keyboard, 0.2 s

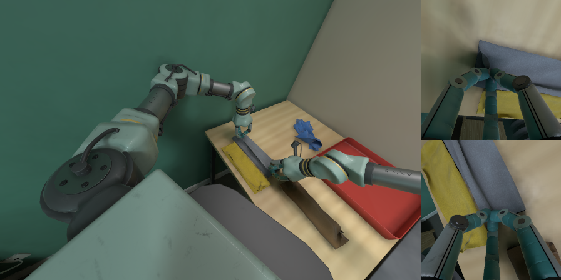R 270 551 291, -32 85 42, 76 50 -42, 0, tips 0 -7 148, 4 3 145, -6 7 148. L 163 554 493, 12 99 -5, 96 -13 -25, 1, tips 0 7 148, 8 -6 148, -8 -4 149. Base. Camera 591, 0 77 64, 100 0 0

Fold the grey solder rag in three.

R> a2 f4 k1 l1 L> a2 f6 i1 e1 j1
